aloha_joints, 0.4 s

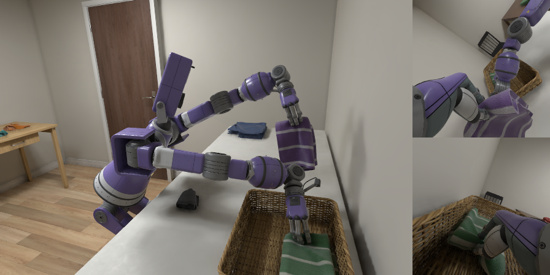R joints 122 12 -110 37 53 -99 132, 700 -306 822, 20 -34 -92, -21 -93 30, 6, tips 17 33 125, 23 54 127, 1 53 127, -12 46 120. L joints 150 -4 -73 5 115 -88 -79, 679 1 1132, 34 -9 -94, 3 100 -8, 8, tips 15 -28 126, 22 -51 126, 5 -51 127, -12 -49 120. Torso joints 289. Base. Camera 549 -1030 1393, -21 93 -30, 98 21 -5
[2.612, -0.078, -1.265, 0.083, 2.002, -1.541, -1.383, 0.09, 0.015, -0.028, 0.126, 0.022, -0.051, 0.126, 0.005, -0.051, 0.127, -0.012, -0.049, 0.120, 2.133, 0.202, -1.921, 0.641, 0.933, -1.725, 2.306, 0.06, 0.017, 0.033, 0.125, 0.023, 0.054, 0.127, 0.001, 0.053, 0.127, -0.012, 0.046, 0.120, 0.289, 0.000, 0.000, 0.000]

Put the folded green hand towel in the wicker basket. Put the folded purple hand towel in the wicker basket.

[2.612, -0.079, -1.267, 0.084, 2.001, -1.541, -1.381, 0.00, 0.021, -0.077, 0.102, 0.018, -0.025, 0.112, 0.005, -0.035, 0.118, -0.011, -0.046, 0.119, 2.133, 0.193, -1.915, 0.630, 0.937, -1.724, 2.301, 0.08, 0.016, 0.026, 0.124, 0.021, 0.070, 0.127, 0.002, 0.071, 0.127, -0.013, 0.070, 0.123, 0.289, 0.000, 0.000, 0.000]
